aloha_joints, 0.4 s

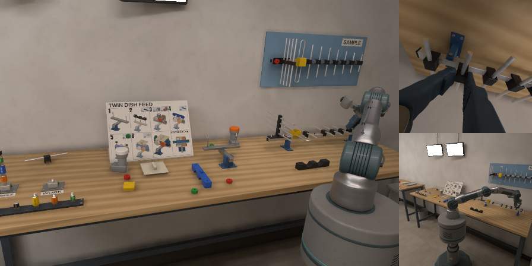R joints 73 64 37 28 63 -60, 372 -771 108, 48 -17 -86, 37 93 2, 20. Torso joints 164. Base. Camera -308 1120 631, 69 -64 -33, -66 -74 5
[1.276, 1.111, 0.643, 0.484, 1.093, -1.051, 0.22, 0.164, 0.000, 0.000, 0.000]

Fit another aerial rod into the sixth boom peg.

[1.276, 1.121, 0.659, 0.488, 1.072, -1.063, 0.12, 0.164, 0.000, 0.000, 0.000]
